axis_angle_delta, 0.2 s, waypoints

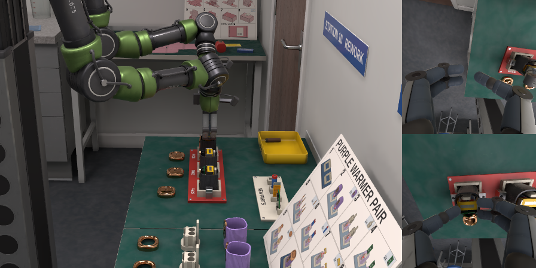R 432 113 77, -1 4 -100, 4 -100 -4, 26, tips 0 -23 130, 12 21 131, -12 21 131. L 429 292 127, 4 -2 -100, 5 -100 2, 17, tips 0 17 129, 12 -16 130, -12 -16 130. Base. Camera 410 -1378 706, 0 92 -39, 100 1 1

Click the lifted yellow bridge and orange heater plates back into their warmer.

right position: 0.0 0.0 0.0; rotation: -0.54 -0.41 -0.73 0.4; gripper: 3.3; thumb: 0.0 -0.3 0.0; index: 0.0 0.3 0.0; middle: 0.0 0.3 0.0
left position: 0.0 0.0 0.0; gripper: 1.6; thumb: 0.0 0.0 0.0; index: 0.0 0.0 0.1; middle: 0.0 0.1 0.0
base: 0.0 0.0 0.0
